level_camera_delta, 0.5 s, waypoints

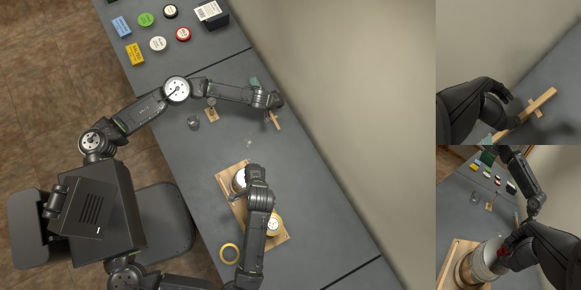R 109 1008 184, -2 100 1, 5 -1 100, 11, tips 13 26 105, 20 51 106, 5 47 104, -8 34 52, -18 34 47. L 235 1134 500, -3 100 7, -90 0 -43, 32, tips 12 -17 105, 20 -61 105, 5 -61 105, -8 -34 55, -18 -33 50. Base. Camera 2009, 0 96 28, 100 0 0

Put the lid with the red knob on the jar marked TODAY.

R500500500500500500506t500496500i500502500m500503500r500500499l500500499 L500500500500500500499t500499500i500501500m500500500r500500499l500500500 B500500500
